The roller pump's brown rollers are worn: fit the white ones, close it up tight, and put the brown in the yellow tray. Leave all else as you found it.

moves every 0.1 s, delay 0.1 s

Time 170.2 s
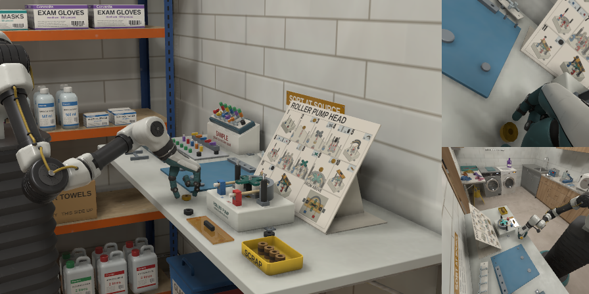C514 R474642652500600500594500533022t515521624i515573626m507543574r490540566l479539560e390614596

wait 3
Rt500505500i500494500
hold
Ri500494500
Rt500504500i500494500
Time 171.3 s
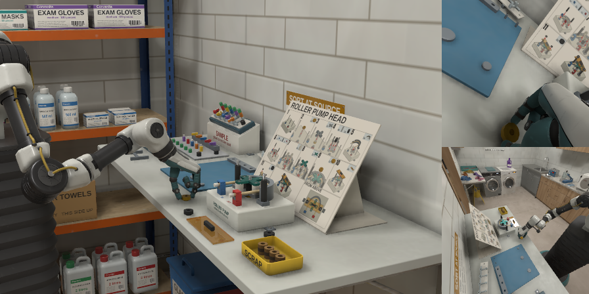C514 R474642652500600500594500533014t515526625i515566626m507543574r490540566l479539560e390614597

R500497501t502518495i503483495l501500497
R501487500500499500500i502484495m500500497r500500497
R503473498500498500500t501514496i502487496m500500497r500500497l501501497
R512457493500496500500t501509498i501492498m500500497
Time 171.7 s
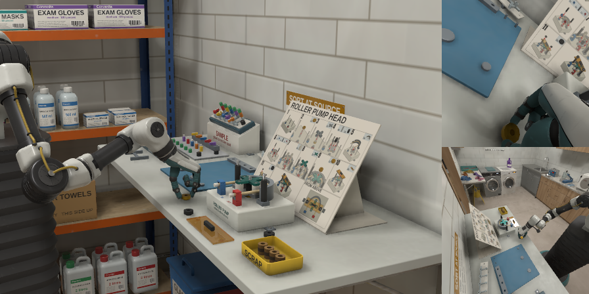C514 R475640652500600500594500534012t515527624i516564625m507543571r490540563l479539557e391613596

R521448487500494500500t501507499i501494499m500500497r500500497l500500498
R528449481500492500500t501509498i501492498m500500497r500501497l500500498
R531455478500491500500t500511497i501489497m500500497l500500498
R537459474500490500500t500509498i501491497m500500497r500501498l500501498
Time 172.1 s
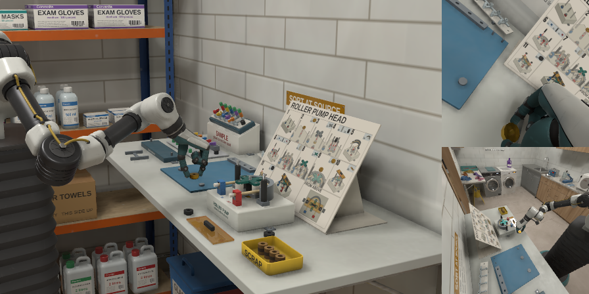C514 R482622646500600500591500541013t515527624i515565626m507543567r490540559l479540554e405593581

R544461470500489500500t500510498i501489497r500501498
R550465466500490500500t501512497i502487496m500501498l500501499
R549476467501491500500t501514496i502486496r500501499l500501499
R546487469501491500500t501516495i502485495m500501499r500502499
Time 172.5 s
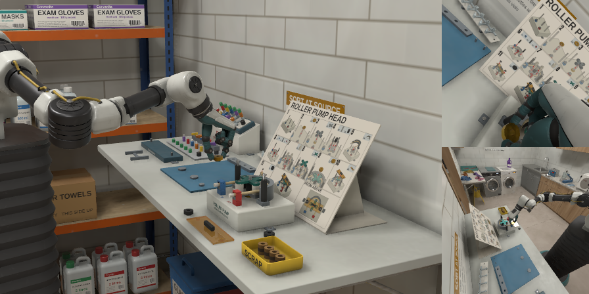C514 R500606633500600499584500554013t515527624i515564625m507544564r490541557l478541552e414573576

R538499475500493500500i503484495
R529509481499495499500
R516510489
R505505495
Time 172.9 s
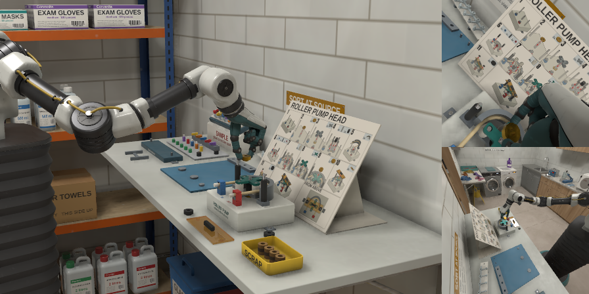C514 R517605621499600501578500563012t515528624i516564625m507545563r490543556l478541551e424579591

Rt501512497i501486496
R498499500t501507499i500491498
Rt501505499i500493498
Rt501506499i501493498
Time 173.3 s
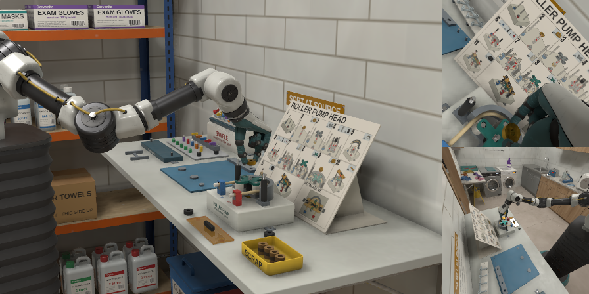C514 R519607620500600500578500563013t515527624i515565625m507545563r490543556l478541551e425579593

hold
Rm500500501
R497498500
R497498499
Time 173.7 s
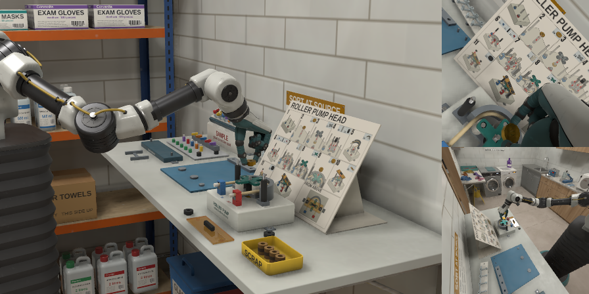C514 R519607620500600500578500563014t515526624i515564625m507545563r490543556l478541551e425579593

hold
hold
hold
R498504502
R498509503
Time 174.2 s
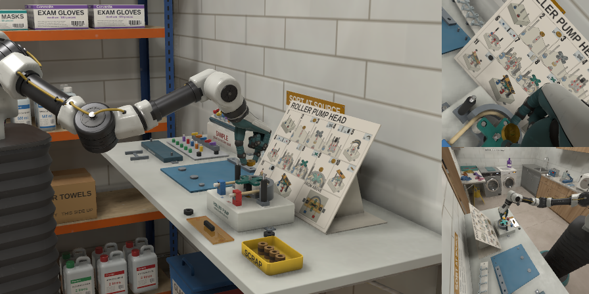C514 R519607620500600500578500563014t515526624i515564625m507545564r490543556l478541551e424579593

R499513502
R499512501
R498512500
R498510500500502500500
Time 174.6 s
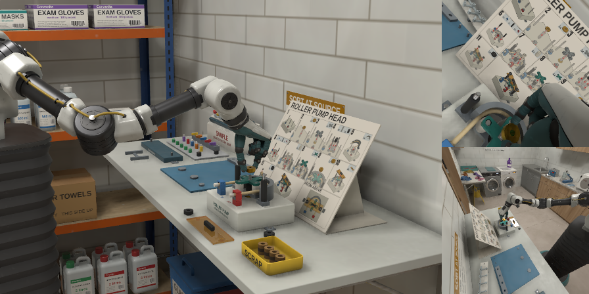C514 R519612620500600500578500563014t515526624i515564625m507545564r490543556l478541551e424581593

R499506500500513500500
R499501501500525500500
R499499500500532500500t500508498i501492498
R499499499500534500500t500510498i501491498
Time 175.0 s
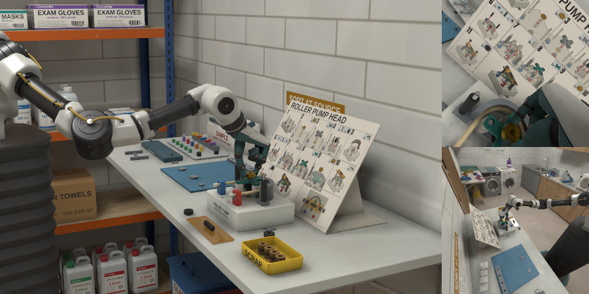C514 R519615621500600500587500548013t515527624i515565625m507545564r490543556l478541551e421584593

R499499499500534500500t501508498i501492498m500500499
R499499499499533500500t501507498i501493498
R499499499499533500500t500508498i501491498
R498499499499531500500t500510497i501489497
